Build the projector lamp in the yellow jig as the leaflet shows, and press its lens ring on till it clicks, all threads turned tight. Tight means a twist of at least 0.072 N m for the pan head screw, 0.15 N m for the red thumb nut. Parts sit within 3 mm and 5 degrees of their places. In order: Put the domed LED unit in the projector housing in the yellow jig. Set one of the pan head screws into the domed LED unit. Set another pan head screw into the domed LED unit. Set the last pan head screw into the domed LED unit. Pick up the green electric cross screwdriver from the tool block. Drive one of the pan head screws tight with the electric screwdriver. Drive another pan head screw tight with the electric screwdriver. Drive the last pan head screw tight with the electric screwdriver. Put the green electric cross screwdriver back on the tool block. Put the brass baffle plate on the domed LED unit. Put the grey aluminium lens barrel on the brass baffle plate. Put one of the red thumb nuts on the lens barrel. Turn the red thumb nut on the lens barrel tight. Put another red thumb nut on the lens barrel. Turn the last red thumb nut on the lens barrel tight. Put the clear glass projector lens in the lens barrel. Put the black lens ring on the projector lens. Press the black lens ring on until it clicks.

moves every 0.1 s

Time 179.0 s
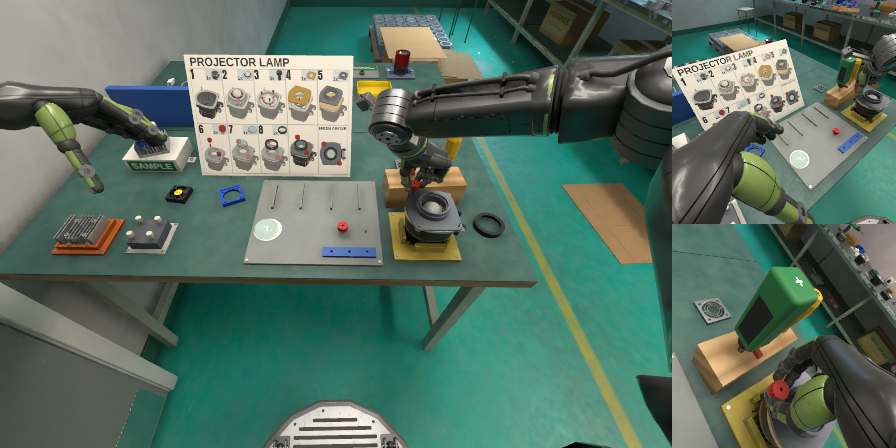C551 R543607366500600501591500541018t514530623i524563625m506563625r490540561l479540555e576533309 L426566333554582480465500406096t515512623i521394624m504394625r487393622l472396602e371564258 E499551

R500498500500552500500
R500498500500552500500r500501497l500501498
R500498500500551500500e462522506
R501498500501549500500
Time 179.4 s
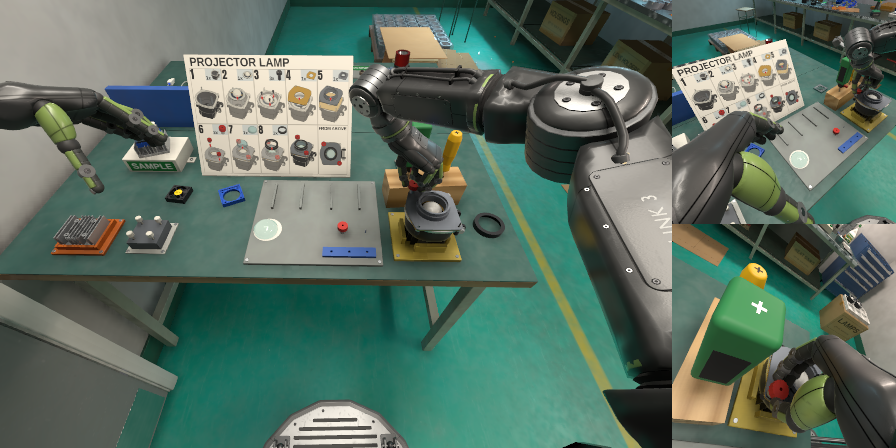C551 R543607366500600500594500466018t514531624i524564625m507563625r490541558l478541552e560542314 L426565333554582480465500406096t515512623i521394624m504394625r487393622l472396602e371564258 E499551

R501498499501540500500t503509498r500501499l500501499
R501499498500529500500e471516500
R501499499500521500500
R501498499501512500500r499501499
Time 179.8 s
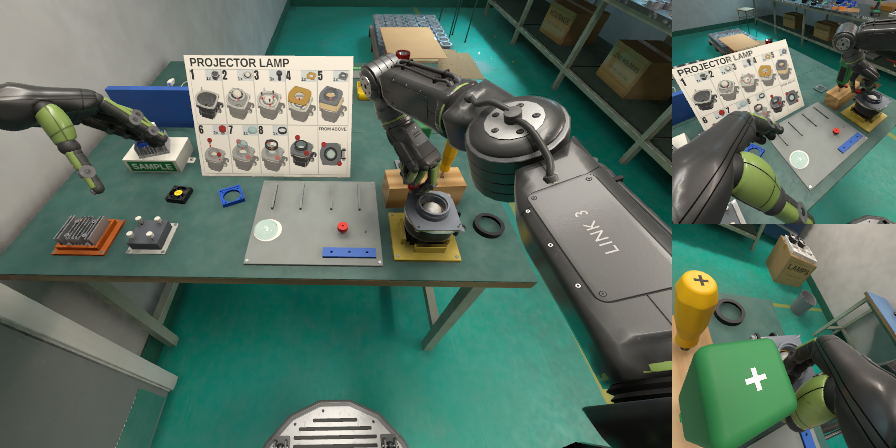C551 R543607366500600500568500426018t515531624i524564625m507563625r490542557l478542551e548549314 L426566333554582480465500406096t515512623i521394624m504394625r487393622l472396602e371564257 E499551

hold
hold
R501498499500499501500t501506499i499495499m500496499
R501498499500498500500t500502500i500499500m500499500
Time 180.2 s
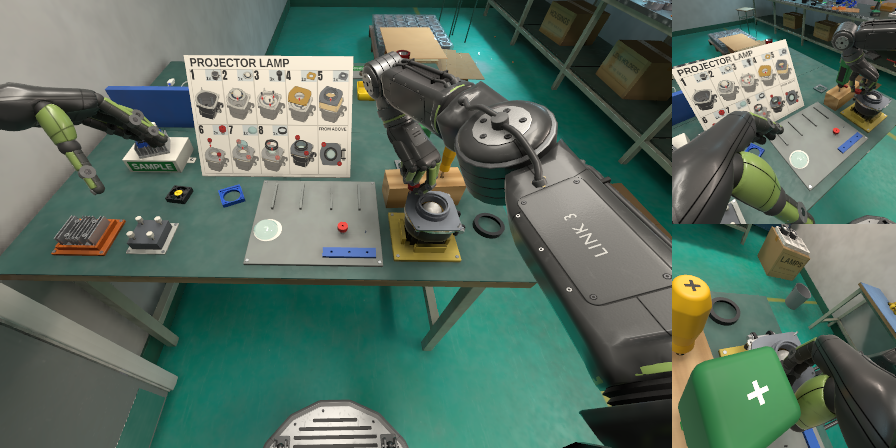C551 R542607366499600501565501424018t515531624i524564626m507564625r489542556l478542551e547550314 L426566333554582480465500406096t515512623i521394624m504394625r487393622l472396602e371564257 E499551

R501497498500492500500t500499500i500501500m500501500
R502496498500484500500t500496500i500503500m500503500
R502495499500473500500t500495499i500504499m500504499e520475498
R502496499500464500500t500496500e523472496
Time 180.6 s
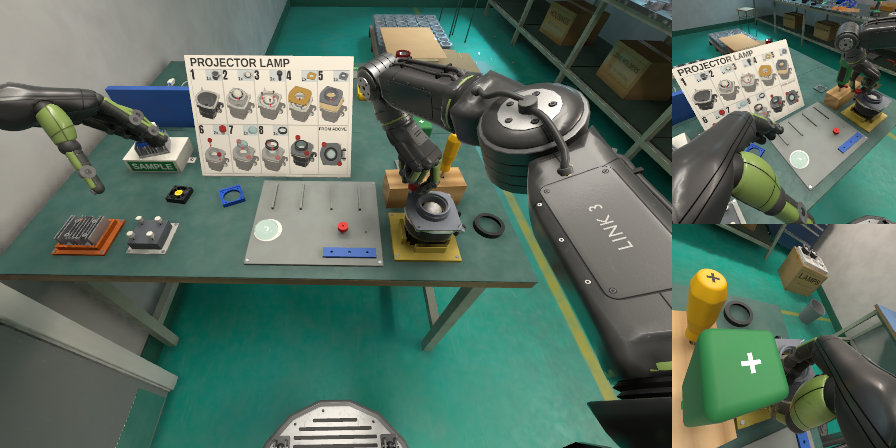C551 R543606366500600501581501441025t515528624i524568626m507567626r489542556l478542551e553543314 L426566333554582480465500406096t515512623i521394624m504394625r487393622l472396602e371564257 E499551

R503498498500457500500t500498500i500502500e527472495
R502500497500452500500m500501500r500499504l501498502
R502499498500450500500t500499500l501498503e535482493
R501499498500450500500i499500500r501497504l500498506
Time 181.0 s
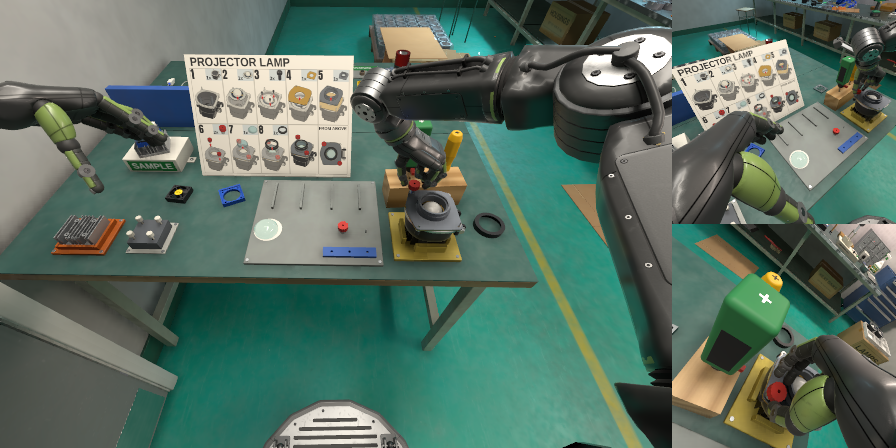C551 R543605366500600501600500506029t515526624i524570626m507569625r490541559l479540553e567533311 L426565333554582480465500406096t515512623i521394624m504394625r487393622l472396602e371564258 E499551

R501499498500450501500r500499505l500499505
R501500497499450500500
R501499498499451500500r500501503e537490484
R501500498500451500500r500500502l501500502
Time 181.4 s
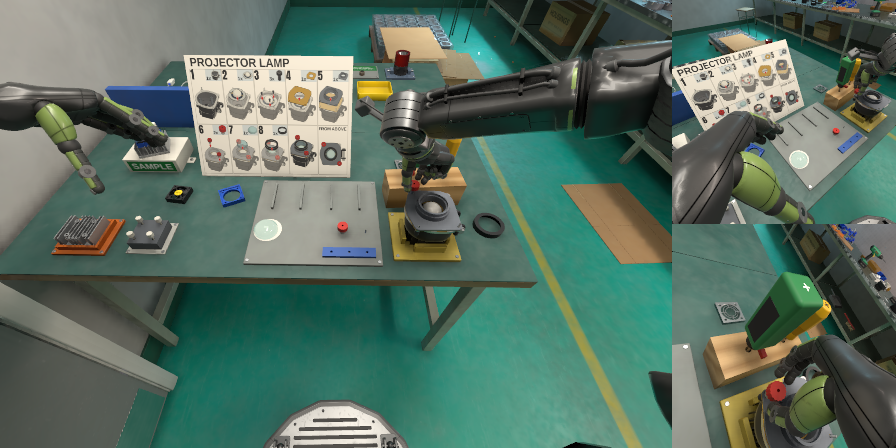C551 R543605366500600501569500572029t515525624i524570626m507569625r490540564l478539558e583528305 L426566333554582480465500406096t515512623i521394624m504394625r487393622l472396602e371564258 E499551

R501500498500450500500r500500502e544508481
R501501498499451501500
R502502499500459501500
R501501500501468501500
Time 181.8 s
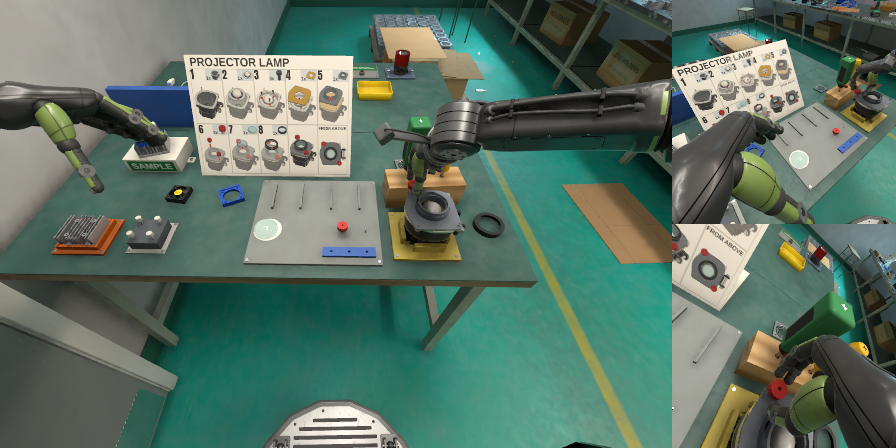C551 R543606366500600501507499600029t515525624i524570626m507569625r490540566l479539560e599531298 L426565333554582480465500406096t515512623i521394624m504394625r487393622l472396602e370564258 E499551

R500500500500482501500
hold
hold
hold
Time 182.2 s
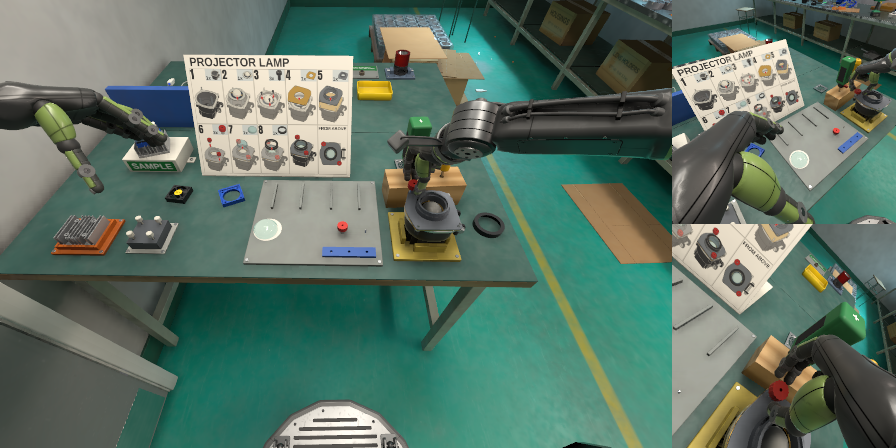C551 R543606366500600501491499600029t515525624i523570626m507569625r490540566l479539560e602532296 L425565333554582480465500406096t515512623i521394624m504394625r487393622l472396602e371564258 E499551

R501500499500501500500t500503501i500494500m500495501
R501500499500502500500
R501500499500506500500t500504500i500494500m500495500
R501500498500511500500t500502500i500499500m500498499
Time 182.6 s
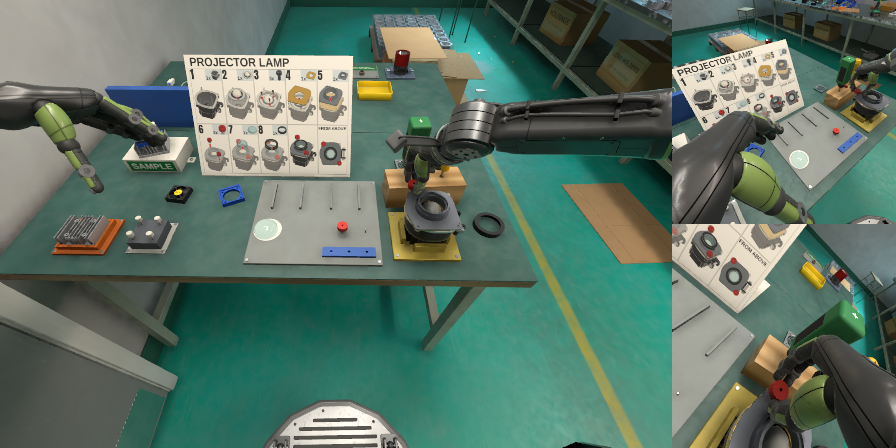C551 R543606366500600501495499600022t515528625i524565626m507565626r490540566l479539560e601532296 L425565333554582480465500406096t515512623i521394624m504394625r487393622l472396602e370564258 E499551

R501500498500520499500t500505498i500498499m500497498r500500499l500500499e487496508
R501500498500530499500t501509497i499496498m499495497r500500497l500500497
R501499499501540500500t501510497i499495498m499494498l501500497e470497518
R501498499501548500500i499495499r500500497
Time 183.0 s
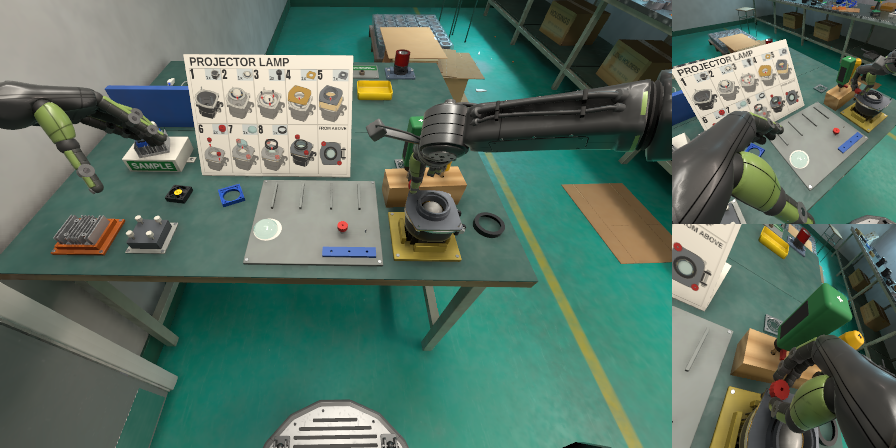C551 R543607366500600501536499593018t515531623i524564625m506564625r490540563l479539557e593531301 L425565333554582480465500406096t515512623i521394624m504394625r487393622l472396602e371564258 E499551

R501498500500552500500r500500497l501501497e457501521
R500498500500553500500
R500498500500552500500t501507499r500500497l500500498
R500498500501552500500t501508498r500501497l500500498e460515514
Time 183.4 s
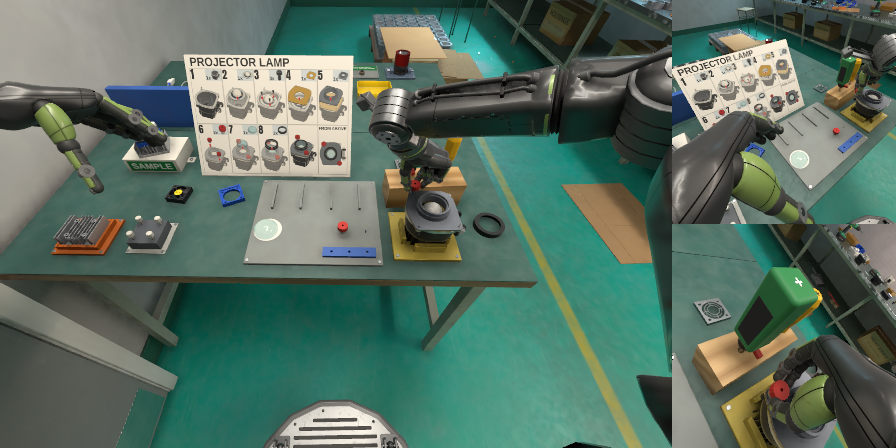C551 R543607366500600501591500541018t515530624i523563625m506564625r490540560l479540555e576534309 L426566333554582480465500406096t515512623i521394624m504394625r487393622l472396602e371564258 E499551

R500498500501552500500t501509498l500500498
R500498499500552500500t501510498i499494499m500494498r500501498l500501498
R500498499500551500500r500501498l500501498
R501498499500549500500
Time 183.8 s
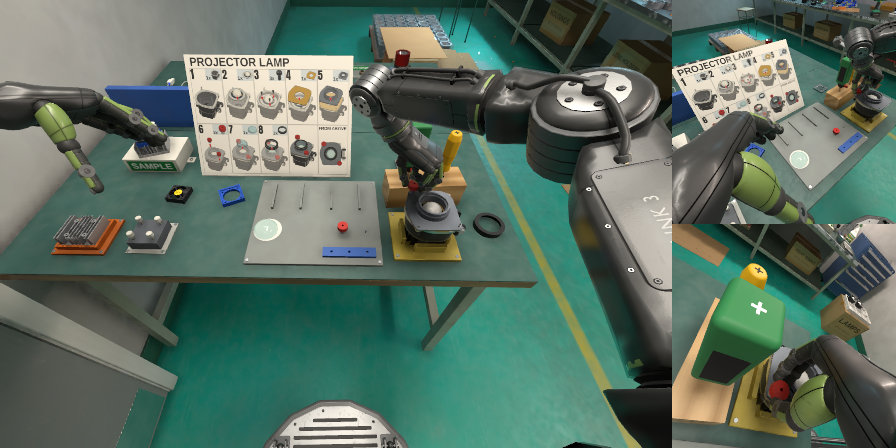C551 R543607366500600501594501466018t515531624i523563626m506564625r490541557l478540552e561543313 L426565333554582480465500406096t515512623i521394624m504394625r487393622l472396602e371564257 E499551

R501498499500540500500
R501499498500530500500t501506498i500495498m500495498r499501499l500501499
R501499498500522500500t501503499i500497499m500496499l500501500
R501498499501511500500t500503499m500497499r500500501l500500501
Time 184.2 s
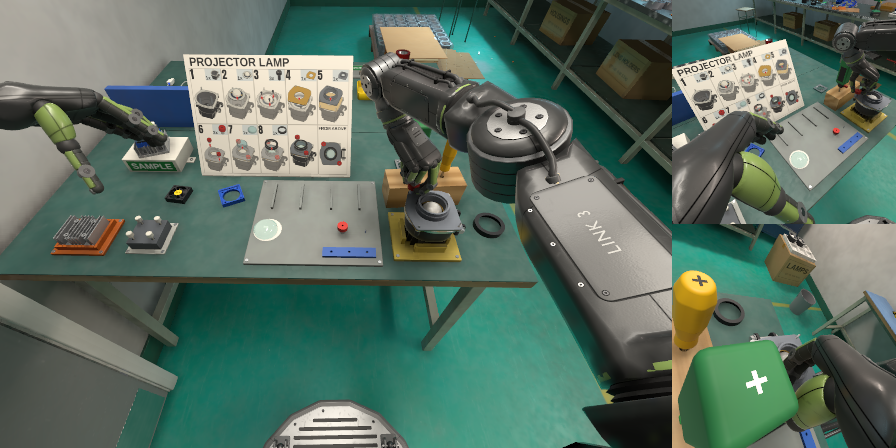C551 R543607366500600500567500426019t515530624i524563625m506563625r490542556l478541551e548549314 L426565333554582480465500406096t515512623i521394624m504394625r487393622l472396602e371564257 E499551

Rt500506498i499497499m500497499r500500502l501499502
Rt500509498i499494498m500494498r500500501l501500501
hold
Rt500506499i499496499m500496499
R501498499t500501500i500499500m500499500
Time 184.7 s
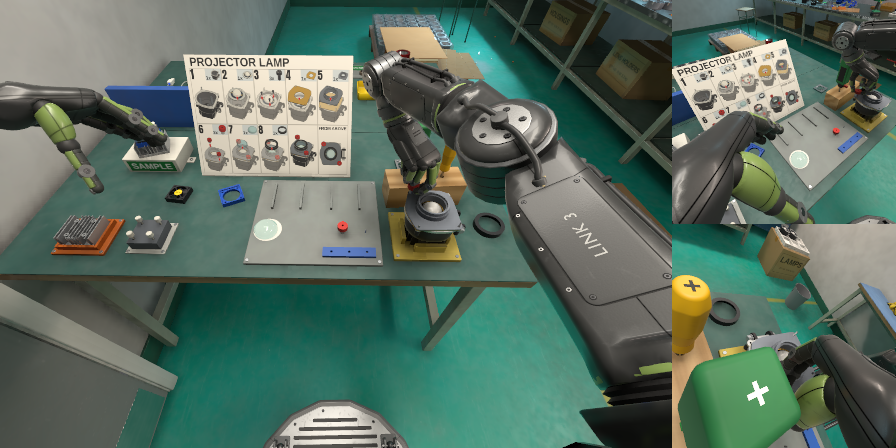C551 R543607366500600501565501424018t515531624i524564626m506564626r490542558l479541552e547549314 L426565333554582480465500406096t515512623i521394624m504394625r487393622l472396602e371564258 E499551

R501498499500497500500t500498500i500502500m500502500l500499500
R501497499500490500500t500496500i500504500m500504500
R502496499500481500500t500495500i500504500m500504500
R503496499501471500500t500497500e524475499
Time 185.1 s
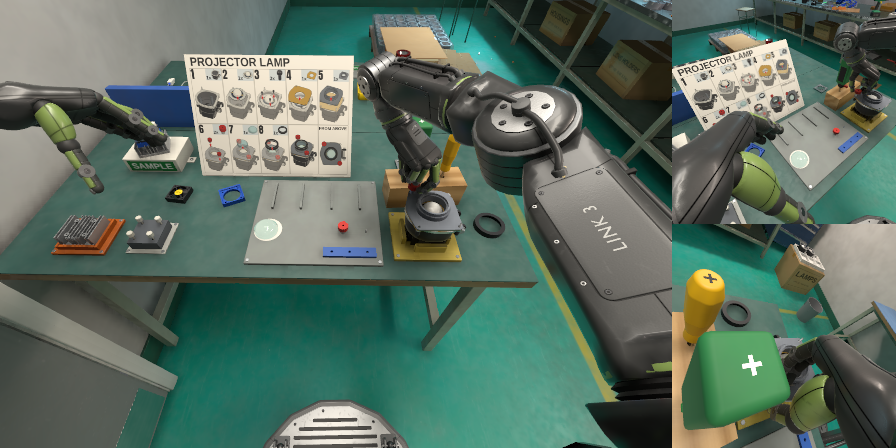C551 R543606366500600501579501438027t515526624i524568626m507568626r490542557l478540552e551546314 L426566333554582480465500406096t515512623i521394624m504394625r487393622l472396602e371564257 E499551

R503497498501462501500t500498500i500502500m500502500r500499502l500500501e527469497
R503498498500456501500i499501500m500501499r500498503l500499504
R502499498499452500500t500499500r500497504l500499503
R501499498500450500500t500499500r500498504e535485493
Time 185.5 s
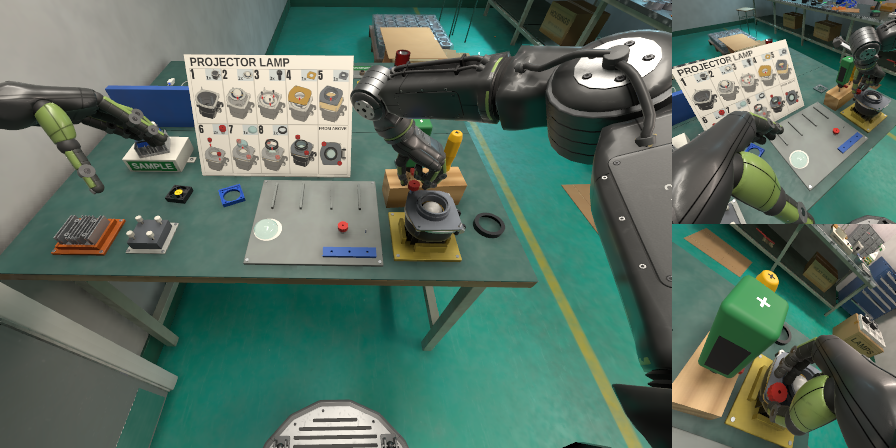C551 R543605366500600501600500501029t515525624i524569626m507569625r490540561l478539555e563534312 L426565333554582480465500406096t515512623i521394624m504394625r487393622l472396602e371564258 E499551

R501499498500450500500r500500502l501500502
R501499498500450500500r500500502
R501500498500450500500r500500502e536488486
R501499498500451500500r500500502l500500502
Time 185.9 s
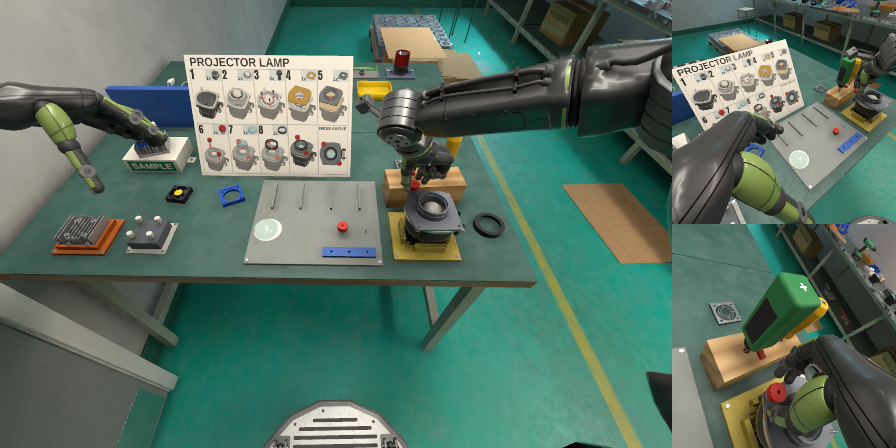C551 R543605366500600501573499569030t515525624i524569626m507569625r490539564l479539557e579528307 L426565333554582480465500406096t515512623i521394624m504394625r487393622l472396602e371564258 E499551

R501499497499451500500
R501501497499450500500r500501501l500500502e544509481
R502501499500452501500r500501501
R502501500500460501500l501500501
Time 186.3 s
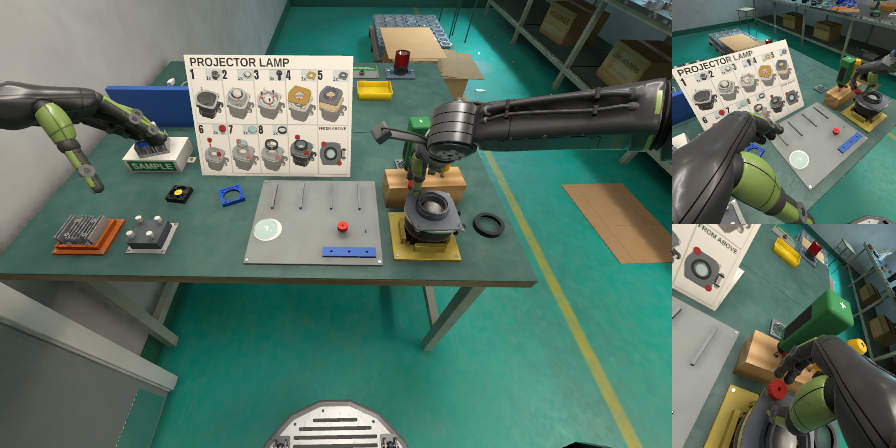C551 R543606366500600501510499599030t515525624i524569626m507569625r490540565l478539559e597530299 L426565333554582480465500406096t515512623i521394624m504394625r487393622l472396602e371564258 E499551

R501500500501471501500r500500501
R500500500501485501500
hold
hold
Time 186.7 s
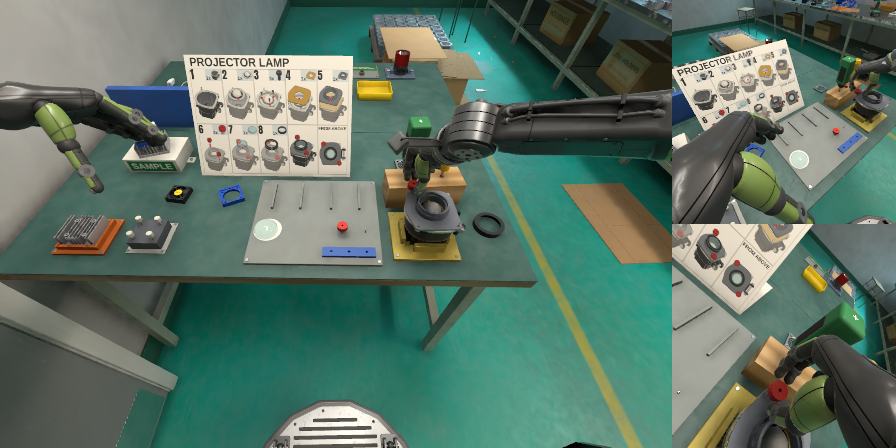C551 R543606366500600502490498600030t515525624i524569626m507569625r490540566l479539560e602532296 L425565333554582480465500406096t515512623i521394624m504394625r487393622l472396602e371564258 E499551

hold
R501500499499501500500t500504500i500493500m500495500
R501500499499503500500
R501500499500506500500t500504500m500495500
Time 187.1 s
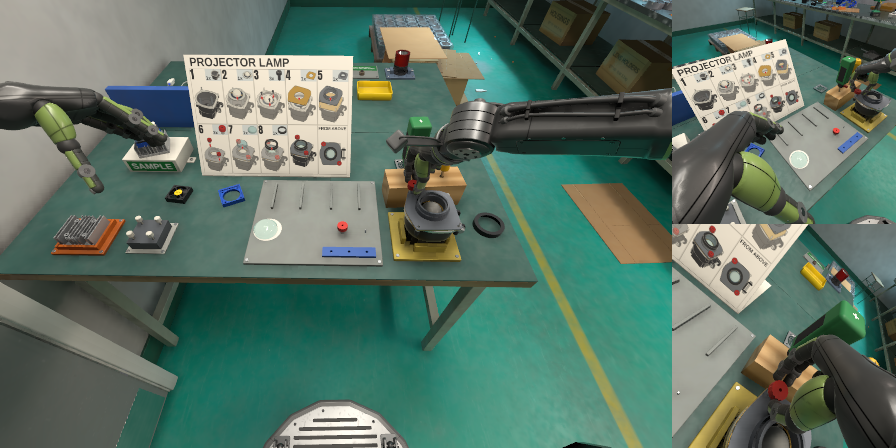C551 R543606366500600501494499600022t515528624i524564626m507565625r490540566l479539560e602532296 L425565333554582480465500406096t515512623i521394624m504394625r487393622l472396602e371564258 E499551

R501500498500510499500t500499500m500499500
R501500498500520499500t500503499i500496499m500499499r500500499l500500499e487496508
R501500498500530500500t501505499m500498499r500500497l500500497
R501499499500540500500i499495498
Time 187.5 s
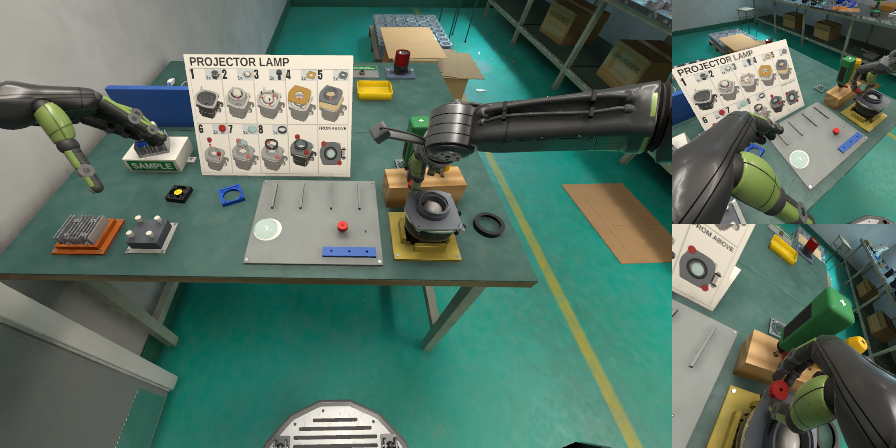C551 R543606366500600501528499596019t515530624i524563626m507564625r490540564l479539558e597531299 L425565333554582480465500406096t515512623i521394624m504394625r487393622l472396602e371564258 E499551

R501499499500548500500i499497499r500500497e462499521
R500499500501552500500i499496499r500500497l501500498
R500499500501553500500t501505499m500497499l501501498e456506520
R501498500500553500500t501506499r500500497l501501498
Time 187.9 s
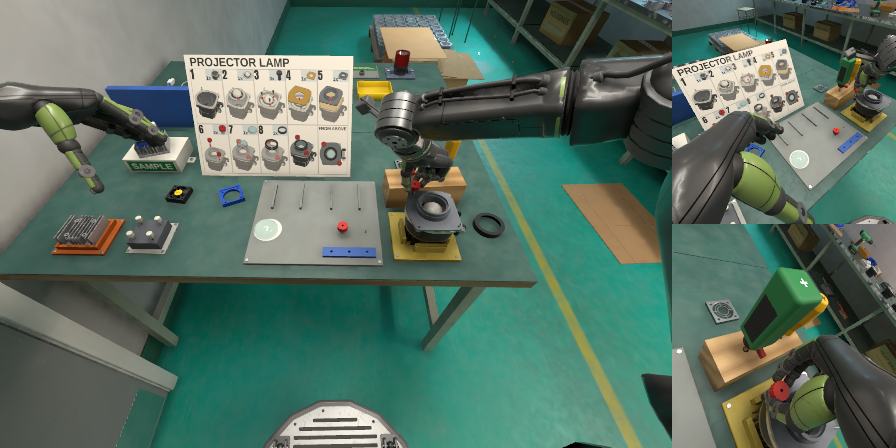C551 R543607366499600501587500550019t514530624i524562626m507564625r490540561l479540555e581533308 L426566333554582480465500406096t515512623i521394624m504394625r487393622l472396602e371564258 E499551

R501498499500552500500t501507498i499496499r500500497l500500498
R500499499500552500500t502508498m499496499l500500498e460518512
R500498500500552500500i499495498m499496498r500501498l500500498
R500498500500551500500t502508498r500501498l500501498
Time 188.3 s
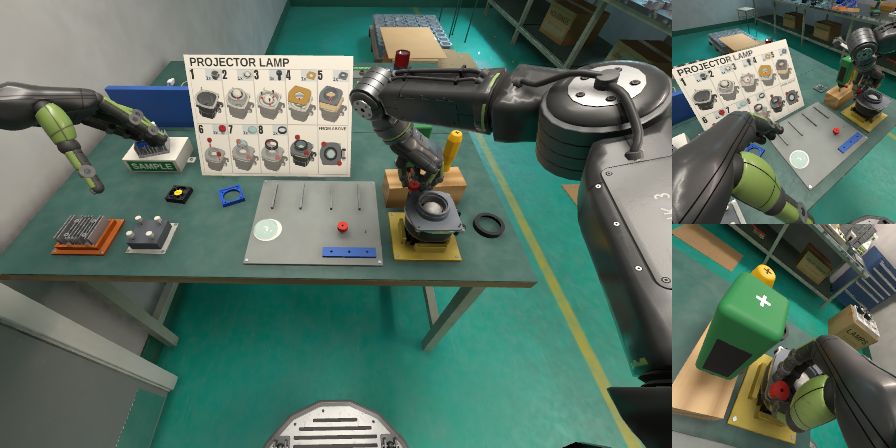C551 R543607366499600501597501475018t514530624i524562625m506564625r490540558l479540553e564540313 L426566333554582480465500406096t515512623i521394624m504394625r487393622l472396602e371564258 E499551

R501498500500549500500t502510498i499493498m500494498
R501498499500539500500r500501499
R501499498500529499500l500501499
R501499498500522499500
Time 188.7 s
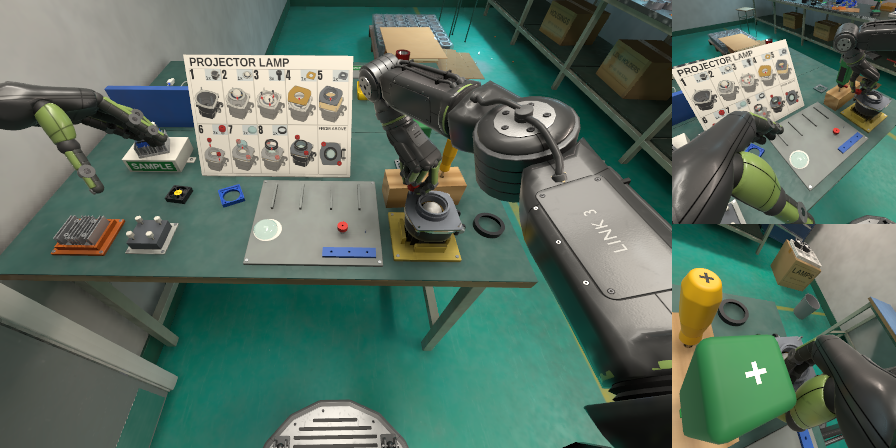C551 R543607366500600500570500429017t515531624i524562626m506563625r490541557l478541551e551549314 L426565333554582480465500406096t515512623i521394624m504394625r487393622l472396602e371564257 E499551

R501498499501512500500t502509497r499501499
Rt501508498m500496499
Rt501506498i499494498r499501499
Rr500501499
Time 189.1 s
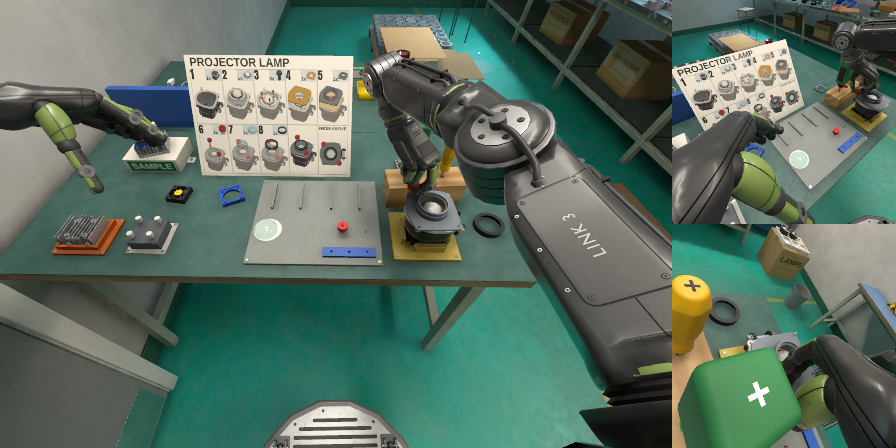C551 R543607366499600501565501424018t515531624i525563626m506564625r490543556l478542551e547550314 L426566333554582480465500406096t515512623i521394624m504394625r487393622l472396602e371564258 E499551

Rt501504499i499495499m500496499r500501500
Rt500502500i500498500m500499500r500500501
R501498499500498500500t500499500i500501500m500501500r500499500
R501497499500492500500t500497500i500503500m500503500
R501496499501484500500t500495500i499505500m500505500
R502496499501473500500i499506499m500505499r500499504l500498504e522476500
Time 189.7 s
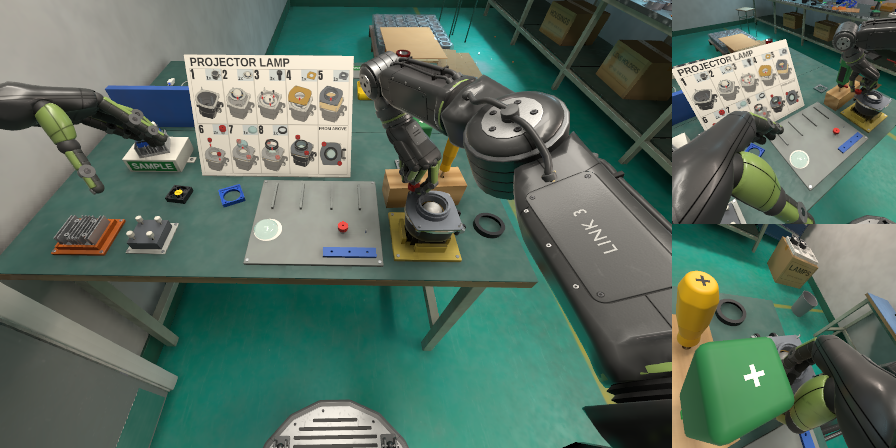C551 R542606366500600501573501432025t515528624i525567626m506568626r490542556l478542551e550546314 L426566333554582480465500406096t515512623i521394624m504394625r487393622l472396602e371564257 E499551

R503497498500463500500t500497500l500499503e524472498
R503498497500456500500i500501499m500500499r500499508l501498506
R502499498500452501500m500499500l501500503
R502499498499451500500i500499500l500500503
